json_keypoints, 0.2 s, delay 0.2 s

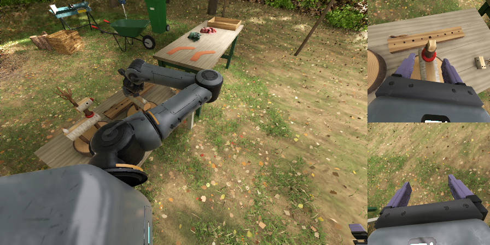R 732 -100 890, 75 16 -64, 10 -99 -13, 94. L -28 723 951, -29 65 -70, 92 40 -1, 68. Base. Head 80 52. Camera 173 74 1425, 11 61 -79, 98 -18 0
{"right": {"points": [641.7, -119.3, 966.7, 726.0, -43.8, 897.1, 737.7, -156.3, 882.8]}, "left": {"points": [7.3, 644.2, 1035.2, 12.9, 740.4, 951.1, -68.0, 705.0, 951.6]}, "base": [0.0, 0.0, 0.000], "head": [1.395, 0.909]}

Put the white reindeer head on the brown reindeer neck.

{"right": {"points": [641.8, -119.1, 967.1, 726.1, -43.6, 897.5, 737.9, -156.1, 883.1]}, "left": {"points": [61.0, 648.9, 1037.9, 64.4, 745.9, 954.7, -15.5, 708.6, 954.6]}}
